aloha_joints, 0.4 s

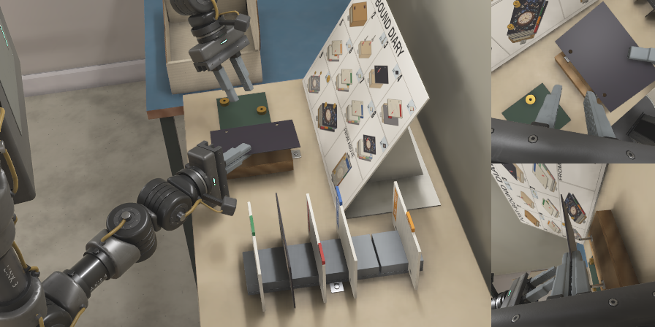R joints -5 -1 -38 98 6 -13 -103, 484 61 86, 83 54 -14, -3 -21 -98, 1. L joints 92 42 -121 111 -33 -11 -88, 517 194 127, 24 -40 -88, -86 -51 0, 32. Torso joints 835. Base. Camera 279 -1019 1100, 14 71 -69, 96 -27 -9
[1.603, 0.740, -2.115, 1.941, -0.578, -0.200, -1.542, 0.29, -0.087, -0.013, -0.665, 1.718, 0.101, -0.225, -1.804, 0.01, 0.835, 0.000, 0.000, 0.000]

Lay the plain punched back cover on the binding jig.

[1.603, 0.740, -2.115, 1.942, -0.578, -0.200, -1.542, 0.29, -0.088, -0.018, -0.666, 1.679, 0.110, -0.188, -1.806, 0.00, 0.835, 0.000, 0.000, 0.000]
